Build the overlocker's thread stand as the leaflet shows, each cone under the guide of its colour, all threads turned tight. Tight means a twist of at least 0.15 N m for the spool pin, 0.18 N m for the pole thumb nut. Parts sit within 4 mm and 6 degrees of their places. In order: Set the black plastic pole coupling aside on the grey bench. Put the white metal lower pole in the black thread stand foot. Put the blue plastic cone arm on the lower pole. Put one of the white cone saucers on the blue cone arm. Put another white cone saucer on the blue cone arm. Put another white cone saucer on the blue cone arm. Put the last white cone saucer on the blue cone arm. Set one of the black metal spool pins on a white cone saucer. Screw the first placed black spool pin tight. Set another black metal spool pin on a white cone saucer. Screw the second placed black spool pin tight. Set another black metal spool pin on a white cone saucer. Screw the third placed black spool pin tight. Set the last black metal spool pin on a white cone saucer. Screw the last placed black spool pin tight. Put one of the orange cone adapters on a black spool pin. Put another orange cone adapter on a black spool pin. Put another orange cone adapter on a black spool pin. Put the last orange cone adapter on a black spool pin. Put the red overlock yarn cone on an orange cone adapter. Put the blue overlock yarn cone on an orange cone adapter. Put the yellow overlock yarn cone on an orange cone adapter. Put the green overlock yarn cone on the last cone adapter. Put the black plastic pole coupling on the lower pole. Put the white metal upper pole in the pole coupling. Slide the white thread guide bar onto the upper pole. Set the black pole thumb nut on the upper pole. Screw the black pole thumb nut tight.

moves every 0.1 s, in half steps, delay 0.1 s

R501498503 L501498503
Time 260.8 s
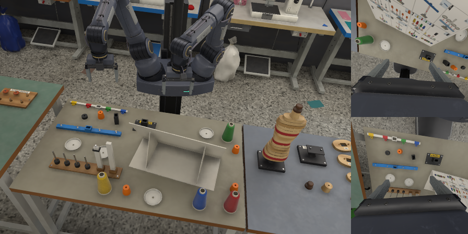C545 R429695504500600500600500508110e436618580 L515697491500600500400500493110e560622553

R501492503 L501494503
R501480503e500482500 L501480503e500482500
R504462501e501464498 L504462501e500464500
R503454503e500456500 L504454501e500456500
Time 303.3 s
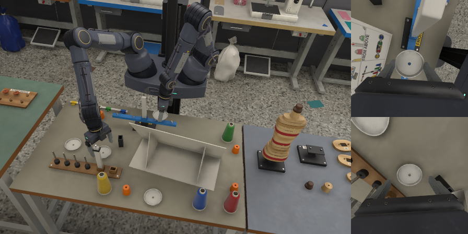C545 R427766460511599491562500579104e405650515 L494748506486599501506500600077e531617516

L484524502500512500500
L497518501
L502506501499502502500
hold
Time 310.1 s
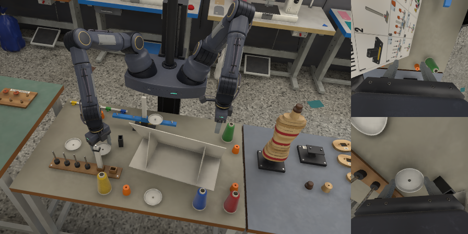C545 R428765460511599491562501579077e405651515 L561718460500600500514500599060e575613523

R532434549502486501500
R546456568500482500500
R552476579500480500500
R552484584501478498500
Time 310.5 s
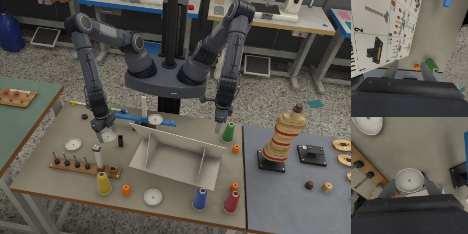C545 R435753471511599492553501585077e406638523 L561718460500600500514500599060e575613523

R554486584501476498500
R554486584500476500500
R553486582502478501500
R554486584502478501500
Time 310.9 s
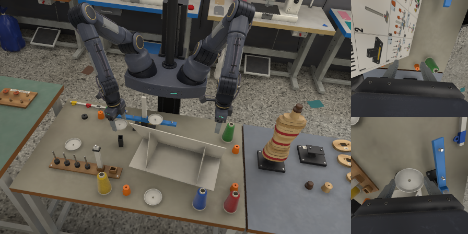C545 R447750489513599494537501593077e410629528 L561718460500600500514500599060e575613523

R554488584500478500500
R550496579500476500500e526482504
R542506567501478498500e525494493
R527516541501484498500
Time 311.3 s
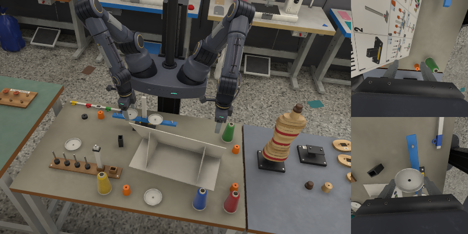C545 R458748506513599497520501598077e417623530 L562718460500600500514500599060e574613523

R510522517500490500500
R502516505
hold
R497500501500500500500
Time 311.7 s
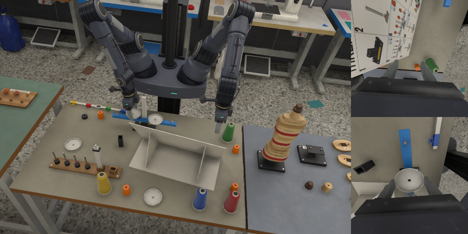C545 R460752510514599498514500599077e422623526 L562718460500600500514500599060e574613523

hold
hold
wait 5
R500502500
R498504499
